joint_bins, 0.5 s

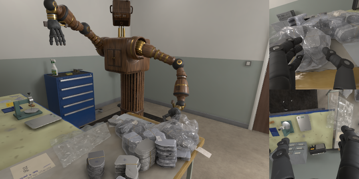R joints 111 -19 4 8 -115 -68, 684 2 566, -3 -1 -100, 2 100 -1, 126, tips 0 -75 145, 23 74 147, 0 74 147, -23 74 147. L joints -56 61 74 55 55 87, 304 685 69, 98 7 -17, 2 -96 -29, 50, tips 0 31 145, 23 -37 147, 0 -38 147, -23 -19 147. Torso joints 924. Camera 1193 1117 547, -74 -61 -26, -64 77 1

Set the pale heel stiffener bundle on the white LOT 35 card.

130 128 124 129 130 128 255 128 128 128 128 128 128 128 128 128 128 128 128 121 128 134 133 132 121 110 128 128 128 128 128 128 128 128 128 128 128 128 128
